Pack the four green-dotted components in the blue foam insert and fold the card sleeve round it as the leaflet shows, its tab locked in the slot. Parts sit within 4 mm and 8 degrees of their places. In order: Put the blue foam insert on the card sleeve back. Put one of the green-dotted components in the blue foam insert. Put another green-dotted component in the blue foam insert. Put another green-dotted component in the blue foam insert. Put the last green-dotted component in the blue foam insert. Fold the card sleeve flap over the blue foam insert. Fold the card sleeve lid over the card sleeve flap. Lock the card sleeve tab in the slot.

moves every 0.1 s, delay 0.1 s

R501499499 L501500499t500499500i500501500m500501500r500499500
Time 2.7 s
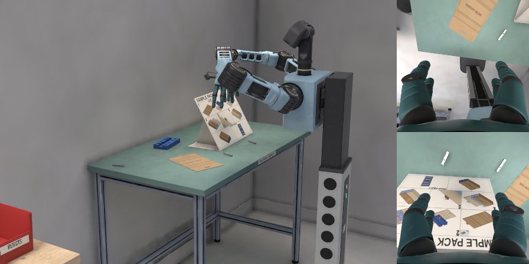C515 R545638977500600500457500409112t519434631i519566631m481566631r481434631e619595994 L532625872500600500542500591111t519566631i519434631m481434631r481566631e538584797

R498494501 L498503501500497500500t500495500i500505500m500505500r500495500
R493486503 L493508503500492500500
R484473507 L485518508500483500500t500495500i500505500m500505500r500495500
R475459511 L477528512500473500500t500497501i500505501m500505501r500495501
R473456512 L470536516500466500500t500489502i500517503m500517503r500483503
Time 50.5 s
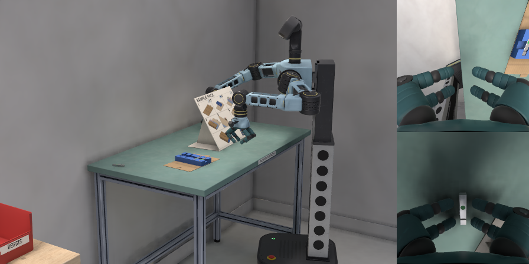C515 R525705999500600501597500475025t519479609i519521609m481521609r481480609e593621999 L552674873500600500420500560025t519521609i519479608m481479609r481521609e625621852

Rt500505500i500495500m500495500r500505500
Rt500505500i500495500m500495500r500505500
Rt500505500i500495500m500495500
Rt500505500i500495500m500495500r500505500
Rt500505500i500495500m500495500r500505500
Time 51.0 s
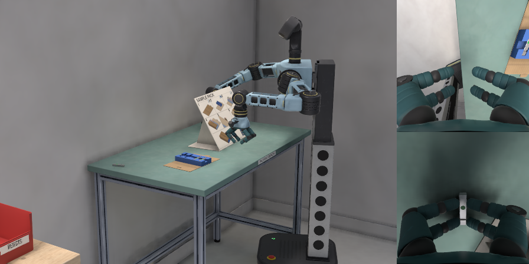C515 R526705999500600501597500475008t519488609i519513609m481513609r481488609e593621999 L552674873500600500420500560025t519521609i519479608m481479609r481521609e625621852

Rt500500499i500501500m500500501r500502500
Rt500502497i500496497m500496497r500503497
hold
Rt500502499
R501494500i500498499r500502499
R501485500
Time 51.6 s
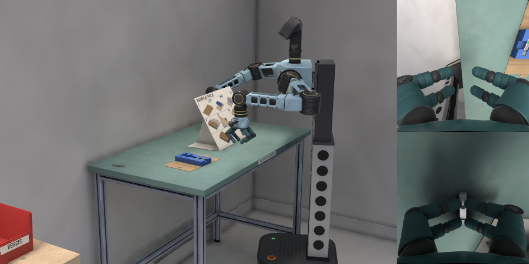C515 R526705999500600501597500475002t519491607i519509607m481510608r481491607e593621999 L552674873500600500420500560025t519521609i519479608m481479609r481521609e625621852

R501469500t500502500i500498500r500502500
R501450501i500497499m500498499r500503498
R501434500t500503499m500497499r500504498
R501424500t500503498i500496497m500496498r500505497
R501419500i500495497m500495498
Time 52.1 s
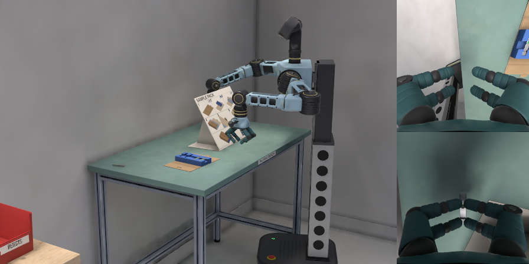C515 R525689999499600501597501475002t519491609i519509608m481509607r481491608e595616999 L552674873500600500420500560025t519521609i519479608m481479609r481521609e625621852

R501417500t500504497i500494496m500494496r500506496
R501416500e500469497
R501416500t500505497i500493495m500493495r500507495
R501416498500498499500t500505496i500492494
R502416495500496499500m500492494r500508494
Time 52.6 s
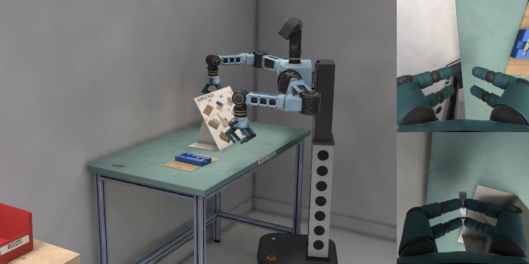C515 R525657999499600501597501475001t519492609i519509608m481509608r481492608e598603999 L552674873500600500420500560025t519521609i519479608m481479609r481521609e625622852

R504425487500489499500
R506439475500478499500t500506495i500490493m500491493r500509493
R508459463500467499500
R509478456500460499500
R509492453500457500500e490489487
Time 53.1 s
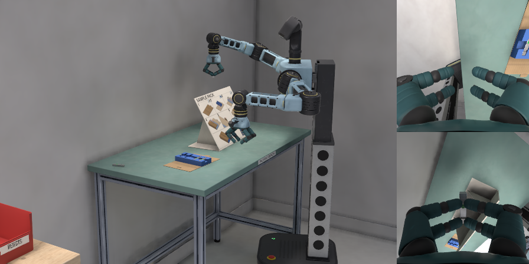C515 R527624999500600500600500499001t519492608i519509608m481509608r481492608e594593999 L552674873500600500420500560025t519521609i519479608m481479609r481521609e625622852

R510498452499456500500e491487487
R510499452499456500500e490489486
R511500451499456499500e487494484
R510500451499456500500
R510500451499456500500
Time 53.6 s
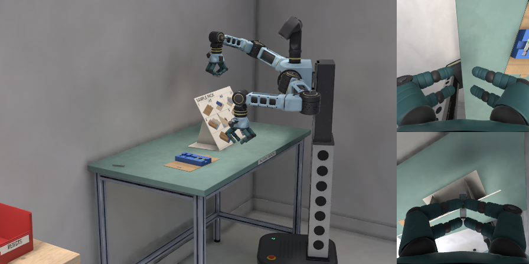C515 R531622999500600501579499561001t519492608i519509609m481509608r481492608e589588999 L552674873500600500420500560025t519521609i519479608m481479609r481521609e625621852

R510502452499456500500i500490491m500490492
R510505452499456500500
R510509452499456500500
R510514453499457500500
R510520454500457500500
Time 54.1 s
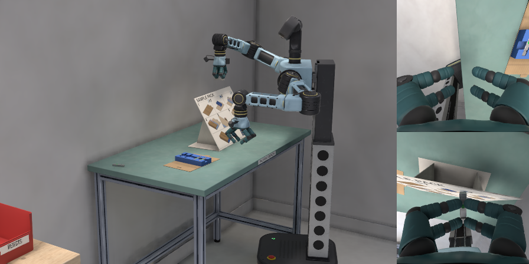C515 R534623999500600501530499595001t519492608i519509608m481509608r481492608e581588999 L552674873500600500420500560025t519521609i519479608m481479609r481521609e625622852

R510524455500458500500
R510527455499458500500
R510528455499459500500e485511473
R510528455499459500500e485511470
R510528455499459500500e486512468
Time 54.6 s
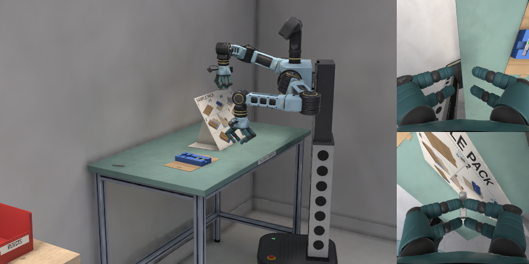C515 R538634994500600501459499591001t519492608i519509608m481509608r481492608e574593999 L552674873500600500420500560025t519521609i519479608m481479609r481521609e625622852

R509528455499459500500
R509529455499459500500
R509528456499459500500
R509528457499459500500
R508524462499465500500
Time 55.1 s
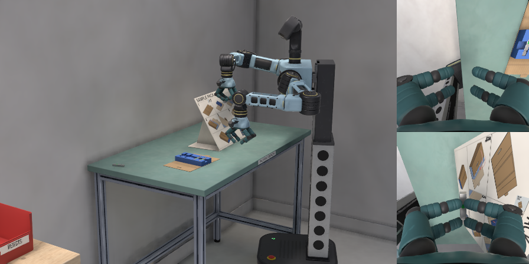C515 R541645976501600501416500555001t519492608i519509608m481509608r481492608e568599999 L552674873500600500420500560025t519521609i519479608m481479609r481521609e625622852

R507519471499473501500
R505512482499483501500
R503505492499491501500
R501501498
hold
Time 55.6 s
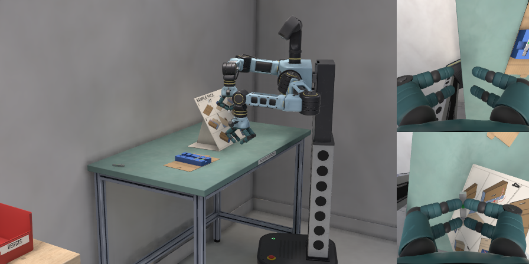C515 R544654961500600501401500513001t519492608i519509608m481509608r481492608e567603999 L552674873500600500420500560025t519521609i519479608m481479609r481521609e625622852

hold
hold
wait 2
R502499503
hold
hold
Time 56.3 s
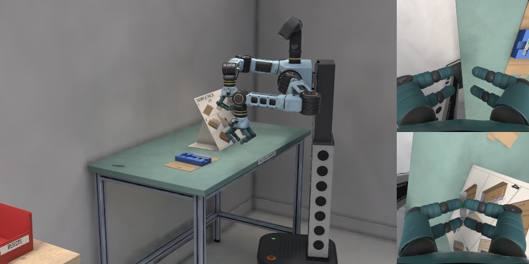C515 R544655961500600500401500512001t519492608i519509608m481509608r481492608e567603999 L552674873500600500420500560025t519521609i519479608m481479609r481521609e625622852

hold
hold
B500501499
B501506496
B502512492
R500500499 B503519488
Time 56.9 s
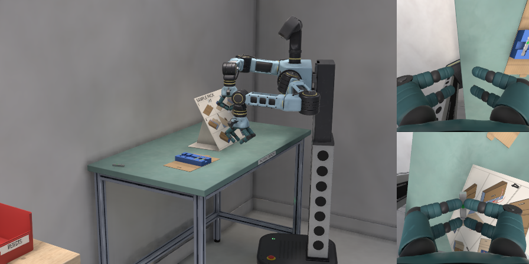C515 R544654961500600500401500513001t519492608i519509608m481509608r481492608e567603999 L550674873500600500421500561025t519521609i519479608m481479609r481521609e624622851

B503525484
B504531480
B506537477
B507542474
B507546471
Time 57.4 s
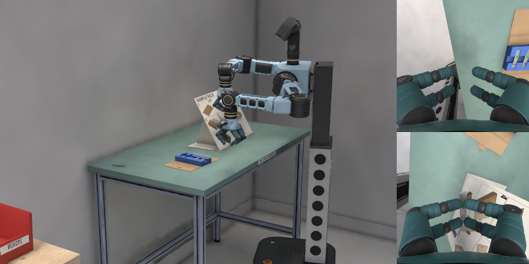C515 R538654954500600500402500519001t519492608i519509608m481509608r481492608e566603999 L540674865500600500424500565025t519521609i519479608m481479609r481521609e612622839

B508550468
B509553465
B509556464
B509558463
B510559462
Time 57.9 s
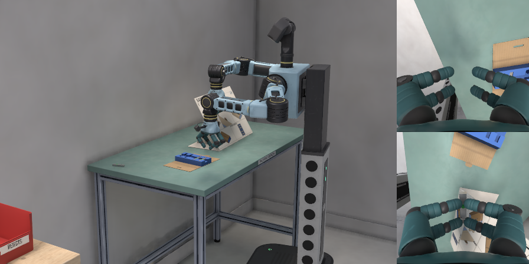C515 R525655939500600500405500532001t519492608i519509608m481509608r481492608e563603999 L514674851500600500434500575025t519521609i519479608m481479609r481521609e585622818

B510560461
B510560461
B510559462
B510558463
B509556465
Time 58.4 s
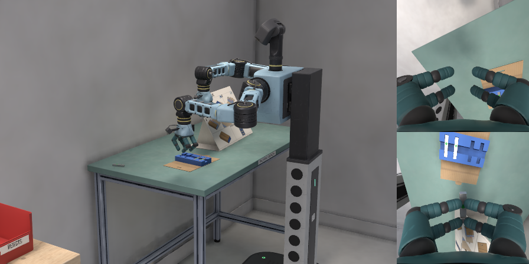C515 R509655926500600500411500546001t519492608i519509608m481509608r481492608e556603989 L485674840500600500446500584025t519521609i519479608m481479609r481521609e551622797

B509552466
B508548469
B507545471
B506540474
B505535478
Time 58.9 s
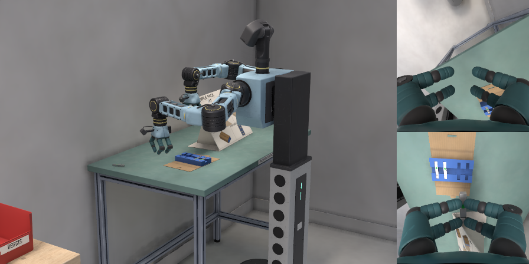C515 R494655917500600500417500556001t519492608i519509608m481509608r481492608e549603973 L461674835500600500456500590025t519521609i519479608m481479609r481521609e519622784

B504529482
B504524485
B503517489
B501511493
hold
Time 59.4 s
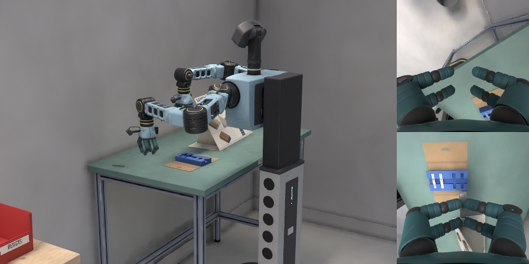C515 R486655913500600500420500561001t519492608i519509608m481509608r481492608e544603965 L448674833500600500461500592025t519521609i519479608m481479609r481521609e502622778

hold
hold
hold
Rt500506496i500489490r500509494
hold
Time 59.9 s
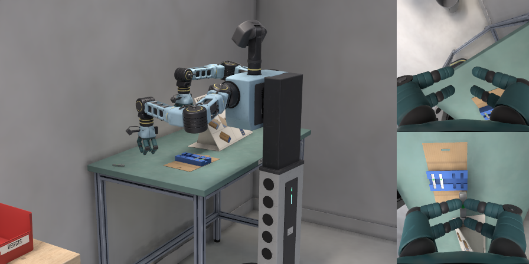C515 R487655913500600500421500561001t519492608i519509608m481509608r481492608e543603965 L448674833500600500462500592025t519521609i519479608m481479609r481521609e501622777

hold
hold
hold
Ri500491493r500511491
Rt500508494i500492495m500492495
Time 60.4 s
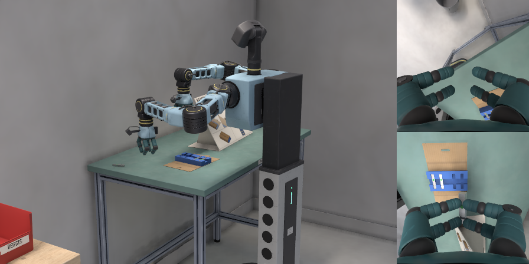C515 R486655913500600500421500561000t519491610i519507605m481507606r481490610e543603964 L448674833500600500462500592025t519521609i519479608m481479609r481521609e501622777

Rt500508493i500494497m500494497r500512489
Ri500496499m500496499
R502505500t500509492i500498503m500498503r500513488
R502516499
R501535498i500499504m500499504r500513487
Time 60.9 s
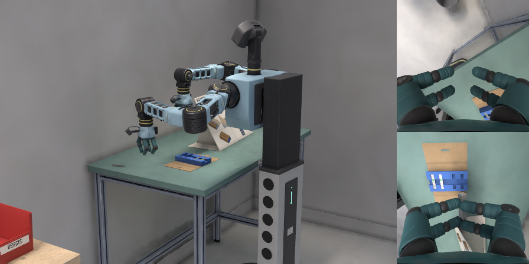C515 R486655913500600500421500561000t519490611i519504602m481504602r481490611e543603964 L448674833500600500462500592025t519521609i519479608m481479609r481521609e501622777

R500556497
R500571497
R500579496t500509490m500499504r500513485
R501572496500499501500
R502556497t500510490m500496500r500514484
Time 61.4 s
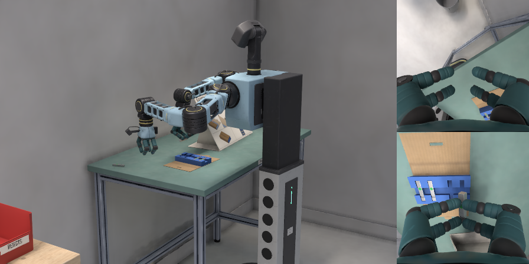C515 R486683912501600500421501561001t519491610i519508607m481508608r481491610e542614963 L448674833500600500462500592025t519521609i519479608m481479609r481521609e501622777

R502536498t500507494i500491493m500491493r500511489
R502518499t500503500i500486489m500488489r500504500
Rt500502502i500488489
Ri500489490
Ri500489490r500505499
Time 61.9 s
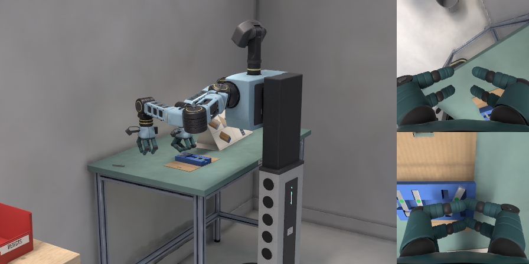C515 R486695911500600500420500560000t519497604i519507610m481508610r481498603e541622961 L448674833500600500462500592025t519521609i519479608m481479609r481521609e501622777

Rt500503500m500488490
Ri500488490
Rr500506498
Rt500501501i500492493m500492493r500503500
Rt500498503i500497497m500497497r500498503
Rt500497503i500498497m500498497r500497503
Ri500498497
R502499499500503500500t500496502i500499497m500500498r500497502
R502499498500508500500t500491502i500505498m500506499r500492502
R502498496500514500500t500485502i500512499m500512500r500486502
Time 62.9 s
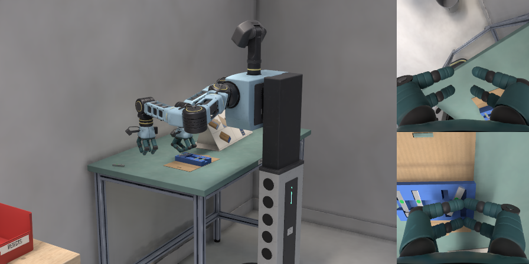C515 R486695911500600500421500562000t519494607i519508610m481508609r481493607e541622961 L448674833500600500462500592025t519521609i519479608m481479609r481521609e501622777

R503498495500518500500t500485501i500514500m500514501r500486501
R503498494500521500500t500490500i500510500
R503498493500522500500t500496500i500505500m500505500
R503498493500521501500r500498500
R503498494500519501500t500501500
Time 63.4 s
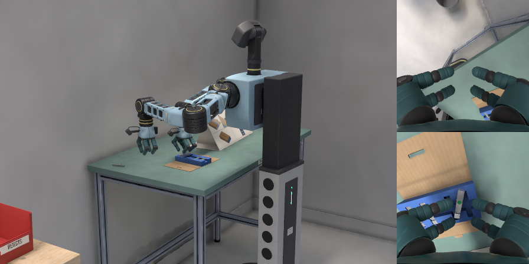C515 R486695908500600500442500582027t519478609i519521609m481521609r481479609e541622960 L448674833500600500462500592025t519521609i519479608m481479609r481521609e501622777

R503498496500514500500
R503498498499508500500i500499500
R502499499
hold
hold
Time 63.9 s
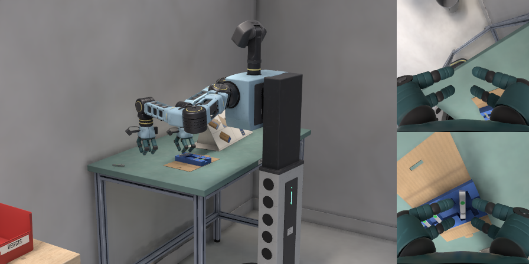C515 R487694907500600500456500590026t519479609i519521609m481521609r481479609e541622959 L448674833500600500462500592025t519521609i519479608m481479609r481521609e501622777

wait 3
R502503500
R502506500
R502509500500499500500
R502509500
R501506500
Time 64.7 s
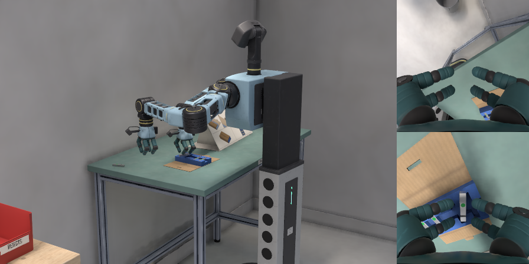C515 R487697907500600500456500590026t519479609i519521609m481521609r481479609e541623959 L448674833500600500462500592025t519521609i519479608m481479609r481521609e501622777

R501503500
hold
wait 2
Rt500505500i500495500m500495500r500505500
hold
Rt500505500i500495500m500495500
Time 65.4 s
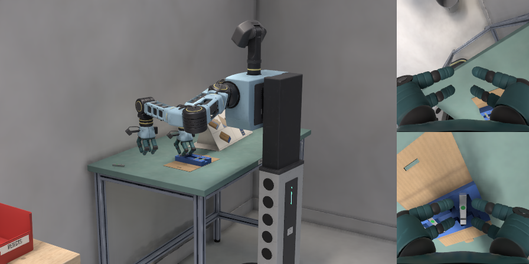C515 R487698906500600500455500589025t519479609i519521609m481521609r481479609e540624959 L448674833500600500462500592025t519521609i519479608m481479609r481521609e501622777

Rt500505500i500495500m500495500r500505500
Rt500505500i500495500m500495500r500505500
Rt500505500i500495500m500495500r500505500
Rt500505500i500495500m500495500r500505500
Rt500505500i500495500m500495500r500505500
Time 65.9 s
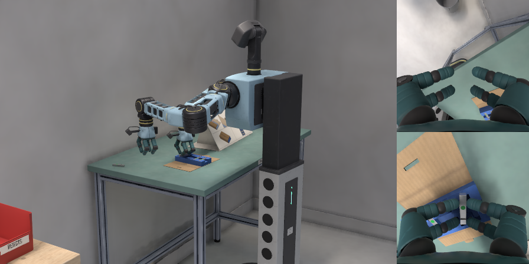C515 R487698907500600500455500589009t519487609i519513609m481514609r481486609e540624959 L448674833500600500462500592025t519521609i519479608m481479609r481521609e501622777

Rt500505500i500495500m500495500r500505500
Rt500499500i500501500m500497500r500505500
Rt500500499i500499499m500499499r500501500
Rt500503498i500495497m500496497r500503497
Ri500495497
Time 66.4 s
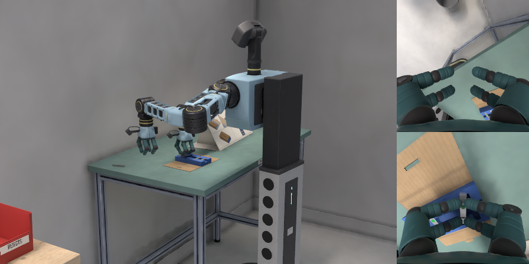C515 R487698906500600500455500589002t519491609i519509609m481509609r481492609e540624959 L448674833500600500462500592025t519521609i519479608m481479609r481521609e501622777

Rt500503498i500495497m500495497r500504497
R502497501t500504497i500494496m500495496r500505496
R501491501500499500500m500494496
R501489502500495500500i500493495m500494495r500506496
R500491503500489500500
R500496505501484500500t500505496i500492494m500492494r500507495
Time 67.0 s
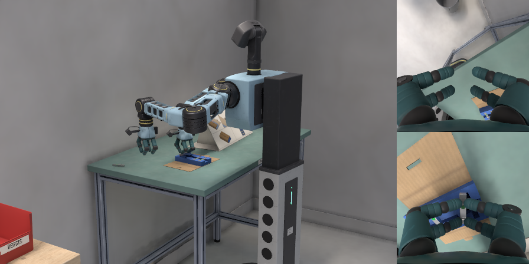C515 R487696907500600500454500589001t519492609i519509609m481509609r481491609e541623959 L448674833500600500462500592025t519521609i519479608m481479609r481521609e501622777

R499498506501481500500
R499499506500481500500t500506495i500491493m500491493r500508494
R499499506500481500500
R499499506500482500500t500507494i500490492m500490492r500509493
R499499505500483500500
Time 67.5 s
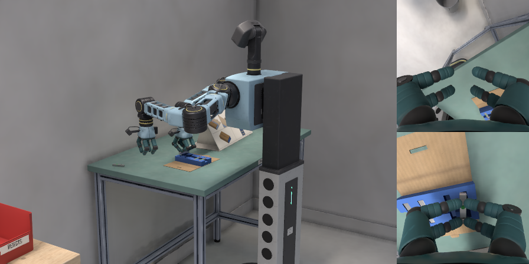C515 R486695909500600500432500573001t519492609i519509609m481509609r481492609e541622960 L448674833500600500462500592025t519521609i519479608m481479609r481521609e501622777

R500499504500487500500t500508494i500488491m500489491r500510492
hold
hold
hold
hold
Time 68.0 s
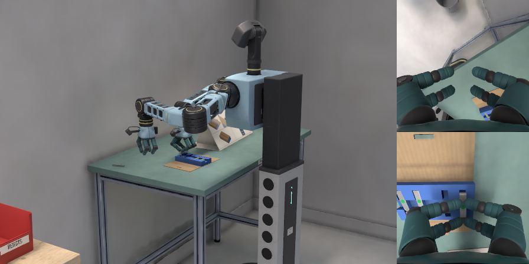C515 R485695911500600500420500560001t519492609i519509609m481509609r481492609e541622960 L448674833500600500462500592025t519521609i519479608m481479609r481521609e501622777

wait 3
R501503500
R502506500
R502508500
R502508500
R501507500
R501506499
